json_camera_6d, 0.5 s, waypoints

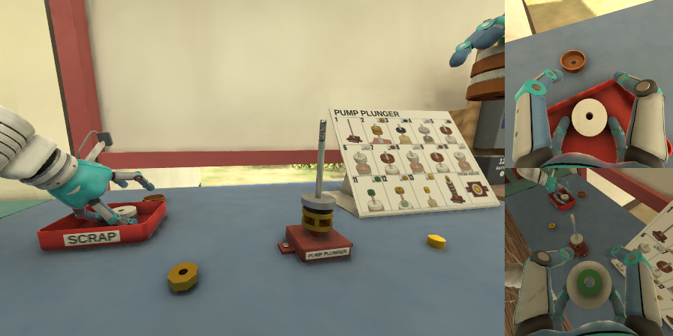R 286 -124 208, -67 57 47, 74 45 50, 67, tips 0 -37 123, 37 0 123, 0 43 123, -43 0 123. L -271 73 377, 21 51 83, 81 -57 15, 94, tips 0 54 123, 55 0 123, 0 -53 123, -54 0 123. Base. Head 8 10. Camera 179, 0 -99 -17
{"right": {"position": [0.286, -0.124, 0.208], "rotation": [-0.072, -0.686, 0.724, 0.735, 0.454, 0.503], "gripper": 0.067, "thumb": [0.000, -0.037, 0.123], "index": [0.037, 0.000, 0.123], "middle": [0.000, 0.043, 0.123], "ring": [-0.043, 0.000, 0.123]}, "left": {"position": [-0.271, 0.073, 0.377], "rotation": [-0.552, -0.643, 0.531, 0.808, -0.570, 0.149], "gripper": 0.094, "thumb": [0.000, 0.054, 0.123], "index": [0.055, 0.000, 0.123], "middle": [0.000, -0.053, 0.123], "ring": [-0.054, 0.000, 0.123]}, "base": [0.000, 0.000, 0.000], "head": [0.140, 0.167]}

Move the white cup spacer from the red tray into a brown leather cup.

{"right": {"position": [0.286, -0.124, 0.209], "rotation": [-0.072, -0.686, 0.724, 0.735, 0.454, 0.503], "gripper": 0.052, "thumb": [0.000, -0.037, 0.123], "index": [0.037, 0.000, 0.123], "middle": [0.000, 0.002, 0.107], "ring": [-0.002, 0.000, 0.108]}, "left": {"position": [-0.270, 0.063, 0.374], "rotation": [-0.557, -0.641, 0.529, 0.805, -0.574, 0.152], "gripper": 0.084, "thumb": [0.000, 0.046, 0.123], "index": [0.047, 0.000, 0.123], "middle": [0.000, -0.046, 0.123], "ring": [-0.046, 0.000, 0.123]}, "base": [0.000, 0.000, 0.000], "head": [0.140, 0.167]}
